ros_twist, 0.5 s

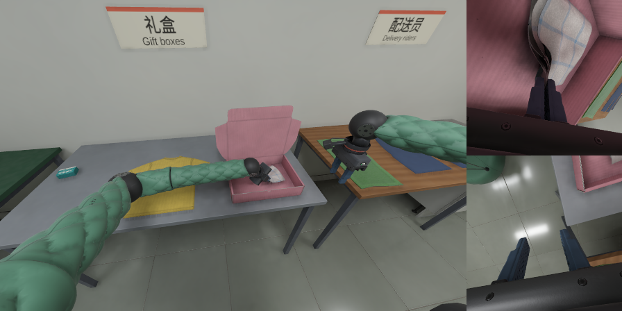R 529 -440 271, -1 0 -100, 100 0 -1, 45. L 729 -249 56, 32 -57 -76, 37 -66 65, 3. Base. Camera 148 -13 698, 78 -6 -62, -8 -100 0

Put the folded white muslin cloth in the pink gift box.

right_twist: {linear: {x: 0.000, y: 0.000, z: 0.000}, angular: {x: 0.00, y: 0.00, z: 0.00}}
right_gripper: {position: 0.045}
left_twist: {linear: {x: -0.002, y: 0.003, z: -0.007}, angular: {x: -0.02, y: -0.01, z: 0.00}}
left_gripper: {position: 0.000}
cmd_vel: {linear: {x: 0.000, y: 0.000}, angular: {z: 0.000}}
